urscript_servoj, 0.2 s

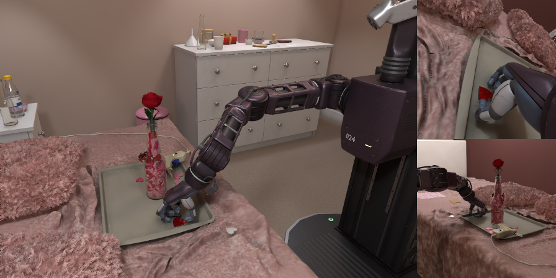R joints 90 11 -107 57 65 -63 85, 675 -50 4, 1 10 -100, 90 -43 -3, 20, tips 13 17 90, 14 62 91, 6 37 63, -9 37 95, -18 33 50. Torso joints 338. Camera 861 524 514, -39 -82 -42, -91 42 1
servoj([1.5767, 0.1927, -1.8728, 0.9906, 1.1262, -1.0913, 1.4754])
rq_move(192)
set_thumb([0.013, 0.017, 0.090])
set_index([0.014, 0.062, 0.091])
set_middle([0.006, 0.037, 0.063])
set_ring([-0.009, 0.037, 0.095])
set_little([-0.018, 0.033, 0.050])
set_torso([0.338])

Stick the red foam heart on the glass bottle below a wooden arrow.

servoj([1.5749, 0.1902, -1.8726, 0.9854, 1.1272, -1.0902, 1.4727])
rq_move(198)
set_thumb([0.013, 0.019, 0.090])
set_middle([0.006, 0.037, 0.062])
set_ring([-0.010, 0.037, 0.095])
set_little([-0.018, 0.032, 0.049])
